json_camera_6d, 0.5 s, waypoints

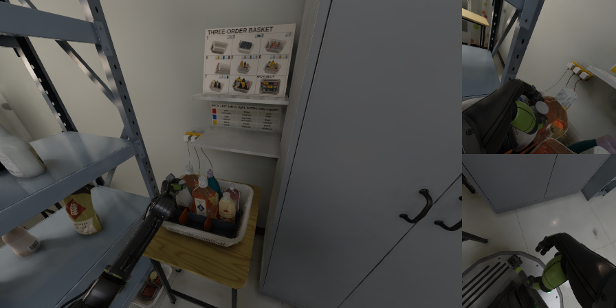R 222 836 479, -51 72 48, 79 18 58, 55, tips 15 12 124, 24 82 125, 6 82 125, -10 40 66, -21 39 59. L -237 142 744, 43 0 90, 87 28 -41, 26, tips 14 -26 124, 23 -67 125, 5 -67 125, -10 -43 56, -22 -42 51. Base. Head -7 30. Camera 1434, 0 -87 -50
{"right": {"position": [0.222, 0.836, 0.479], "rotation": [-0.331, -0.674, 0.661, 0.794, 0.180, 0.581], "gripper": 0.055, "thumb": [0.015, 0.012, 0.124], "index": [0.024, 0.082, 0.125], "middle": [0.006, 0.082, 0.125], "ring": [-0.010, 0.040, 0.066], "little": [-0.021, 0.039, 0.059]}, "left": {"position": [-0.237, 0.142, 0.744], "rotation": [0.248, -0.961, -0.119, 0.867, 0.275, -0.415], "gripper": 0.026, "thumb": [0.014, -0.026, 0.124], "index": [0.023, -0.067, 0.125], "middle": [0.005, -0.067, 0.125], "ring": [-0.010, -0.043, 0.056], "little": [-0.022, -0.042, 0.051]}, "base": [0.000, 0.000, 0.000], "head": [-0.121, 0.520]}

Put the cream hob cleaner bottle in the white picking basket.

{"right": {"position": [0.222, 0.837, 0.479], "rotation": [-0.331, -0.674, 0.661, 0.794, 0.180, 0.581], "gripper": 0.055, "thumb": [0.015, 0.012, 0.124], "index": [0.024, 0.082, 0.125], "middle": [0.006, 0.082, 0.125], "ring": [-0.010, 0.040, 0.065], "little": [-0.021, 0.039, 0.059]}, "left": {"position": [-0.237, 0.144, 0.745], "rotation": [0.249, -0.961, -0.119, 0.868, 0.276, -0.413], "gripper": 0.012, "thumb": [0.016, -0.045, 0.118], "index": [0.023, -0.057, 0.122], "middle": [0.006, -0.057, 0.121], "ring": [-0.011, -0.043, 0.056], "little": [-0.021, -0.042, 0.051]}, "base": [0.000, 0.000, 0.000], "head": [-0.121, 0.520]}
